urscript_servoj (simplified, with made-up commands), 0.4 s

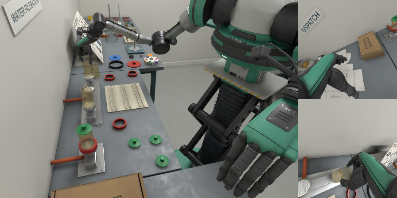R joints 17 39 17 93 13 -91 46, 466 -562 164, 3 10 -99, 46 -89 -7, 25, tips 14 18 125, 15 72 125, 7 45 63, -11 42 56, -22 42 51. L joints 102 82 -93 130 66 -69 52, 440 270 287, 1 0 -100, -100 0 -1, 96, tips 15 12 123, 21 -106 124, 4 -106 125, -13 -107 122, -28 -104 102. Torso joints 327. Camera 714 330 585, -48 -64 -60, -82 57 3
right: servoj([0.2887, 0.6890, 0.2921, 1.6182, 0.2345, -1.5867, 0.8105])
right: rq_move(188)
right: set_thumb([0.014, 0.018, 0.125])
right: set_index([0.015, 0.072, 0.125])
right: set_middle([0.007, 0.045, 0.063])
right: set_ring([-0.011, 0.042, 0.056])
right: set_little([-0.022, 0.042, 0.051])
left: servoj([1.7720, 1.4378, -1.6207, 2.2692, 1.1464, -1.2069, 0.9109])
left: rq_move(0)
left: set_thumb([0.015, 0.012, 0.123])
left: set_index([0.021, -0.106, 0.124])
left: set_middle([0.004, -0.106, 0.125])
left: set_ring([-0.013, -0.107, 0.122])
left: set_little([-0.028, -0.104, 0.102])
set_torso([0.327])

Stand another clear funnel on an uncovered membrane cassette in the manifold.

right: servoj([0.2750, 0.6881, 0.2636, 1.6209, 0.1930, -1.5701, 0.8245])
right: rq_move(228)
right: set_thumb([0.015, 0.028, 0.123])
right: set_index([0.016, 0.064, 0.124])
right: set_ring([-0.011, 0.043, 0.056])
right: set_little([-0.021, 0.041, 0.052])
